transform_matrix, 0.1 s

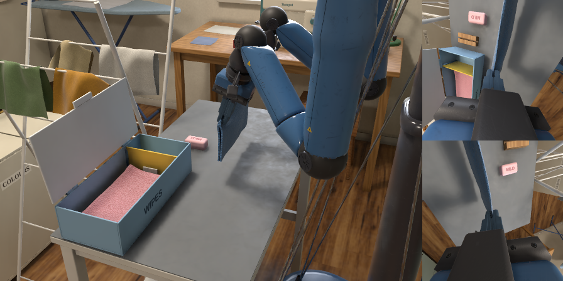R 365 -165 183, 31 0 -95, 95 0 31, 5. L 363 37 182, 31 -4 -95, -95 0 -31, 4. Base. Camera -4 1001 679, 34 -81 -48, -92 -38 -1
right matrix: 0.001 0.952 0.306 0.365 1.000 -0.001 -0.001 -0.165 0.000 0.306 -0.952 0.183; gripper: 0.005
left matrix: -0.010 -0.951 0.310 0.363 -0.999 -0.003 -0.042 0.037 0.041 -0.311 -0.950 0.182; gripper: 0.004
base: 0.000 0.000 0.000

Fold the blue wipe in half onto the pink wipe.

right matrix: -0.007 0.948 0.319 0.373 1.000 0.008 0.000 -0.113 -0.003 0.319 -0.948 0.191; gripper: 0.002
left matrix: 0.002 -0.939 0.343 0.371 -1.000 -0.008 -0.015 0.089 0.017 -0.343 -0.939 0.190; gripper: 0.000
